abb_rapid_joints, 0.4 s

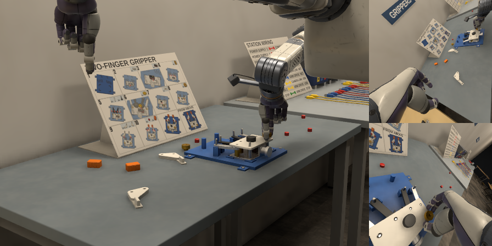R joints 67 24 -108 121 47 -115 163, 368 -123 864, 0 0 -100, 49 -87 0, 30, tips 15 24 125, 24 69 126, 6 69 125, -10 40 65, -21 39 59. L joints 82 115 -74 112 120 -68 -41, 338 502 1129, 0 -1 -100, -82 58 0, 17, tips 15 -25 124, 15 -70 126, 7 -44 74, -10 -40 66, -22 -39 59. Torso joints 758. Base. Camera -401 1024 1233, 67 -70 -24, -72 -69 -2
T_ROB_R: MoveAbsJ [67.1,24.2,-107.7,121.3,46.8,-114.9,162.5], vmax, fine, tool0;
T_ROB_R: g_MoveTo 30.1;
T_ROB_R: Set_thumb [14.5,24.1,124.6];
T_ROB_R: Set_index [23.8,69.2,125.6];
T_ROB_R: Set_middle [5.8,69.3,124.9];
T_ROB_R: Set_ring [-9.9,40.3,65.2];
T_ROB_R: Set_little [-21.1,39.2,58.9];
T_ROB_L: MoveAbsJ [82.4,115.1,-74.0,111.6,120.2,-68.2,-40.8], vmax, fine, tool0;
T_ROB_L: g_MoveTo 17.2;
T_ROB_L: Set_thumb [14.9,-24.7,124.4];
T_ROB_L: Set_index [15.1,-69.9,125.7];
T_ROB_L: Set_middle [6.5,-43.8,73.9];
T_ROB_L: Set_ring [-10.1,-40.3,65.9];
T_ROB_L: Set_little [-21.7,-39.5,59.4];
Set_torso [758.2];
Set_base [0.0,0.0,0.0];

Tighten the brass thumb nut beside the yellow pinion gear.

T_ROB_R: MoveAbsJ [75.4,28.1,-120.0,130.4,32.3,-102.0,142.7], vmax, fine, tool0;
T_ROB_R: Set_thumb [14.2,24.2,124.7];
T_ROB_R: Set_index [23.7,69.0,125.7];
T_ROB_R: Set_middle [6.5,69.3,124.9];
T_ROB_R: Set_ring [-9.9,40.3,65.8];
T_ROB_R: Set_little [-20.7,38.8,58.4];
T_ROB_L: MoveAbsJ [82.4,115.0,-73.9,111.6,120.2,-68.2,-40.7], vmax, fine, tool0;
T_ROB_L: g_MoveTo 17.3;
T_ROB_L: Set_thumb [14.8,-24.7,124.4];
T_ROB_L: Set_index [14.9,-69.7,125.7];
T_ROB_L: Set_middle [6.5,-43.5,73.7];
T_ROB_L: Set_ring [-10.1,-40.3,66.0];
T_ROB_L: Set_little [-21.0,-39.5,58.6];
